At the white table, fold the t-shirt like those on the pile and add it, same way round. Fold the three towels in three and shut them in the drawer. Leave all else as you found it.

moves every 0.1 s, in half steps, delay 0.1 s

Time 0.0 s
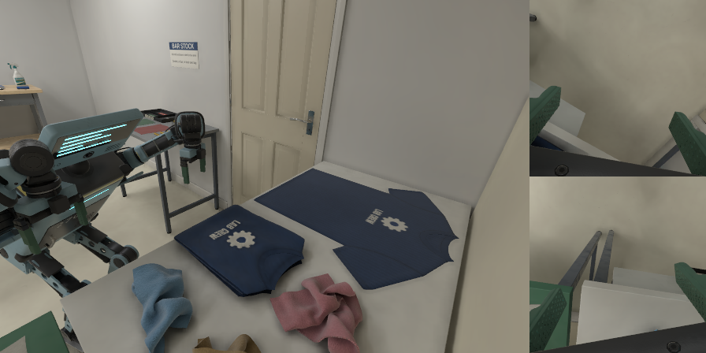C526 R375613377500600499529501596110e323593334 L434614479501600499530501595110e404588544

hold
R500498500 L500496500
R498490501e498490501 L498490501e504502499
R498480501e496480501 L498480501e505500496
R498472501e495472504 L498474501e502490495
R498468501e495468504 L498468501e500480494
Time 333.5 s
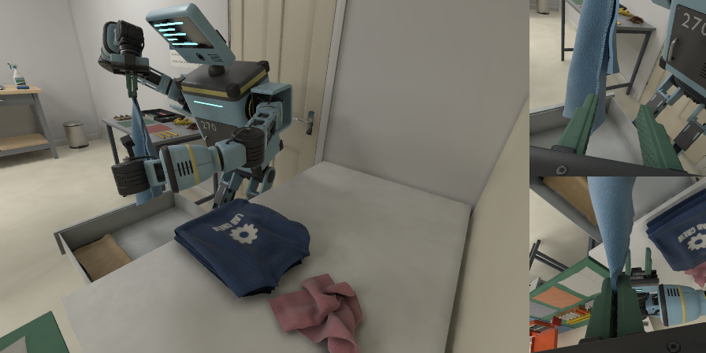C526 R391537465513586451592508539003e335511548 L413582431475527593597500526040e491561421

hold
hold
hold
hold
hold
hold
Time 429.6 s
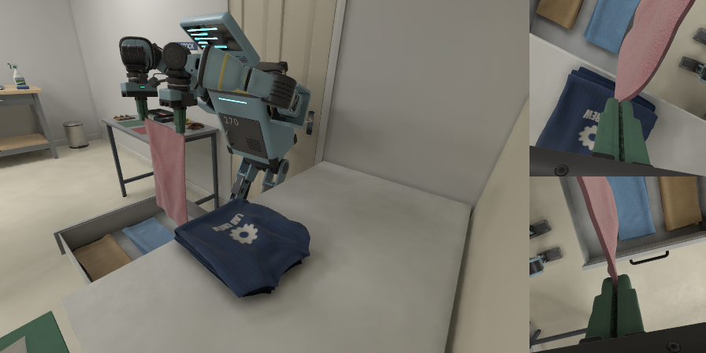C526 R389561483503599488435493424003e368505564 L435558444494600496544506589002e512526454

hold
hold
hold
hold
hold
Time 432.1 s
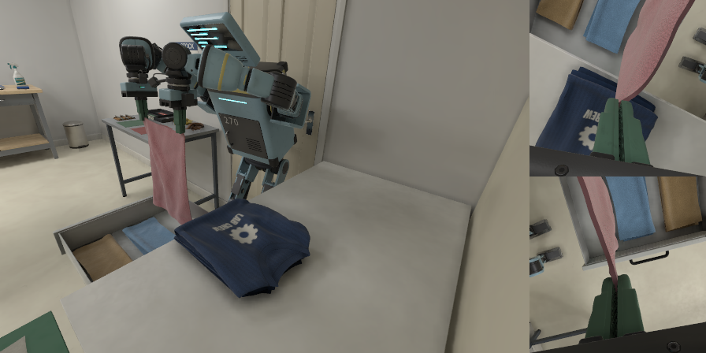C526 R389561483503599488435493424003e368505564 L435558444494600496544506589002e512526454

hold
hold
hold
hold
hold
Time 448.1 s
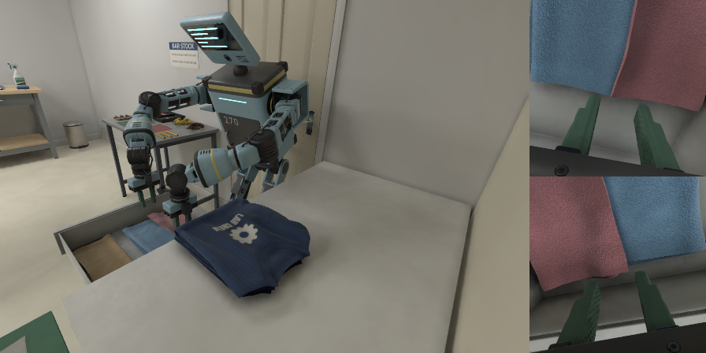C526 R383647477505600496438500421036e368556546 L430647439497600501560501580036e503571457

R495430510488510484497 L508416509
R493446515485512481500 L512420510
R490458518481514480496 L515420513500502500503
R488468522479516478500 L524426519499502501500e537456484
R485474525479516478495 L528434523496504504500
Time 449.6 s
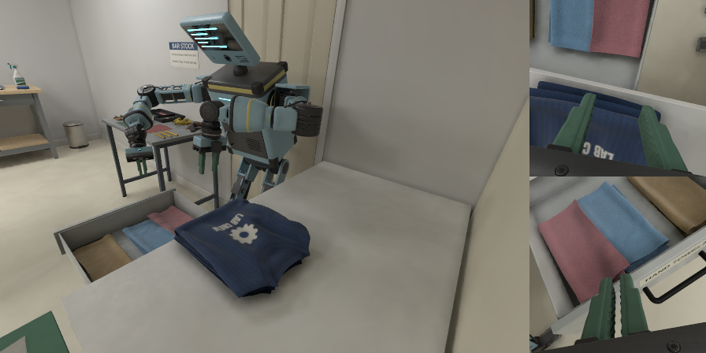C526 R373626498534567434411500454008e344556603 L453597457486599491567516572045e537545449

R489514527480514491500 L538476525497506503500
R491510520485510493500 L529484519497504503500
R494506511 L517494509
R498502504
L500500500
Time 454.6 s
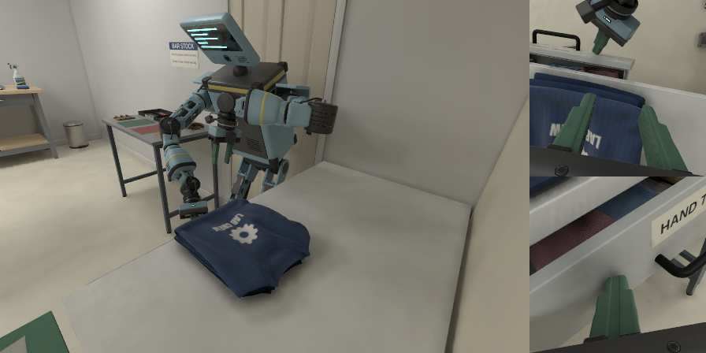C526 R443661444531553421407499463000e392584538 L462591463483598488569521569045e547544451

R516498488
hold
hold
hold
R504500499
R506500497
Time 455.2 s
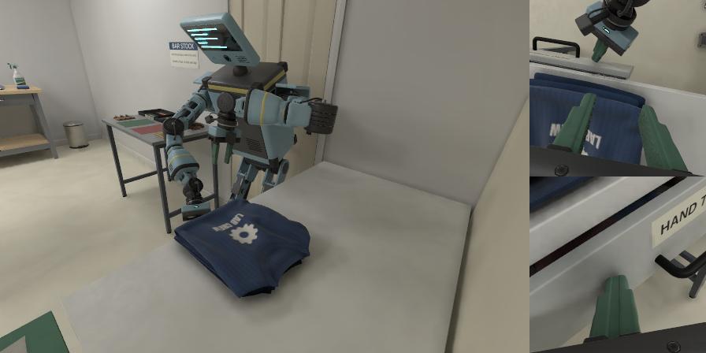C526 R446661441531553421407499463000e396585536 L462591463483598488569521569045e547544451

R509500495
R510500493
R510500493
R509500495
R509500495
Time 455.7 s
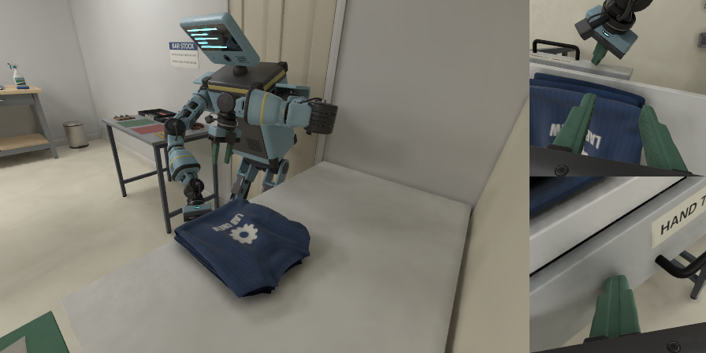C526 R448661440531553421407499463000e398585535 L462591463483598488569521569045e547544451

R509500495
R509500495
R509500495
R507500496
R507500496
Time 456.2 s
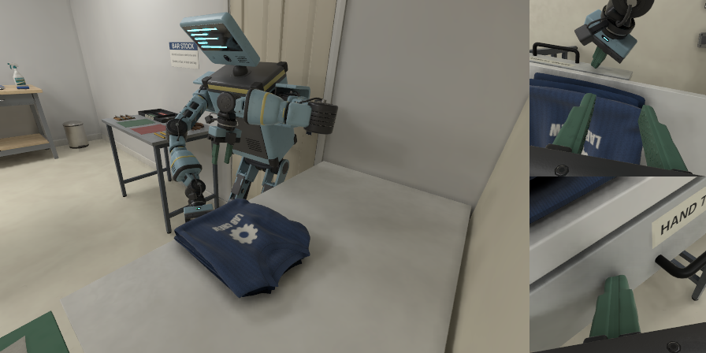C526 R449661438531553421407499463000e400585534 L462591463483598488569521569045e547544451

R507500496
R509500495
R509500495
R507500496
R500500500
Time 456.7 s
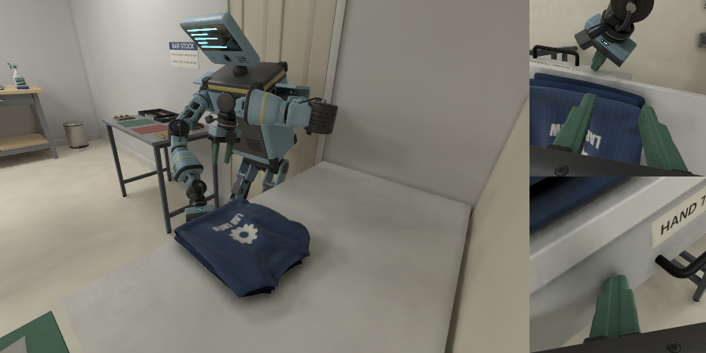C526 R451661437531553421407499463000e402585534 L462591463483598488569521569045e547544451

hold
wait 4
R500500503501500499510
R493494513501500499507
R487488527501498499506
R471482539
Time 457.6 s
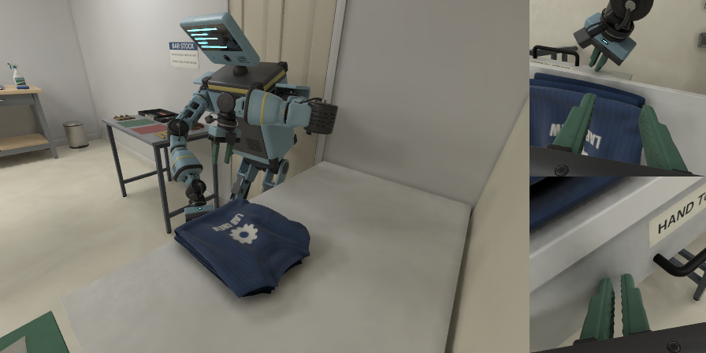C526 R450660438531553421407500463004e401585534 L462591463483598488569521569045e547544451

R462474547500500500512
R458468554
R460462557499500499510
R460458557
R460454554496498498510
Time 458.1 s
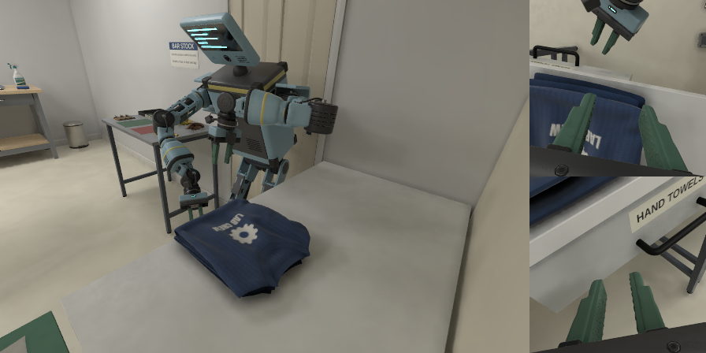C526 R441653451531553421407500463028e382576539 L462591463483598488569521569045e547544451

R460452554494498497500
R462450553494500497507
R462450553493500498500
R463450551493500498506
R465450553494500497500
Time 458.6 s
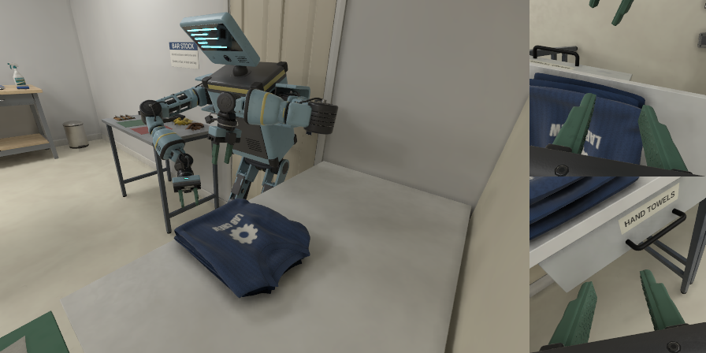C526 R430639466533548419407500463045e365567551 L462591463483598488569521569045e547544451

R463448551492500497504
R462450553490500496500
R463448551490498495503
R466448549490498495500
R469452543490500495500e470484567
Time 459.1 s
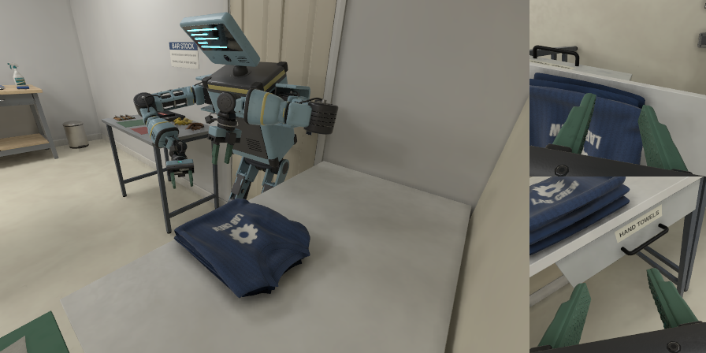C526 R421625481534541415407501463058e352561570 L462591463483598488569521569045e547544451

R475462535492500497500
R482472525493500498500
R491484514
hold
hold
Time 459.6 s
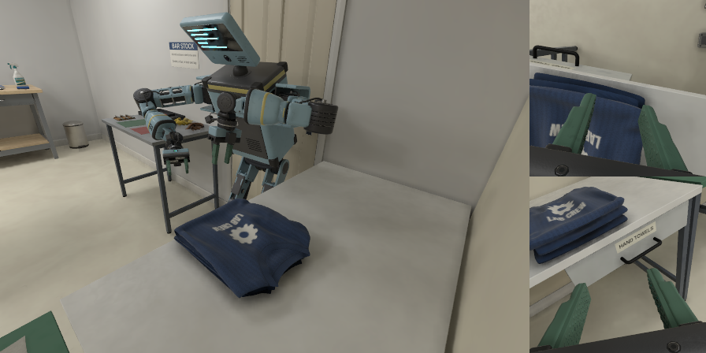C526 R415616489535535413407500463058e347559583 L462591463483598488569521569045e547544451

hold
hold
hold
hold
hold
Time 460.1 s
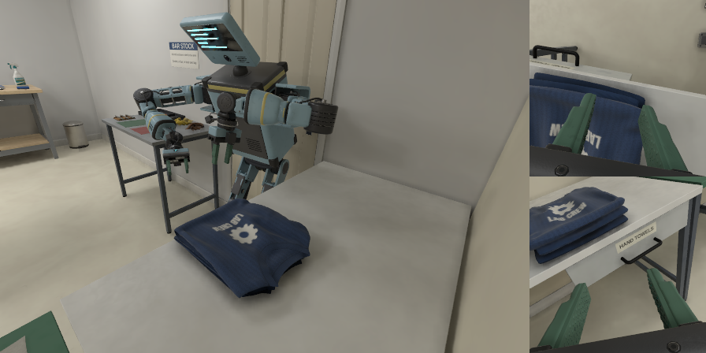C526 R415616489535535413407500463058e347559583 L462591463483598488569521569045e547544451

hold
hold
hold
hold
hold
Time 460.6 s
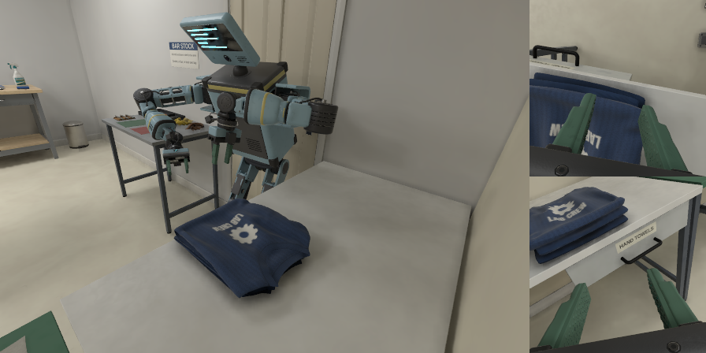C526 R415616489535535413407500463058e347559583 L463591463483598488569521569045e547544451

done
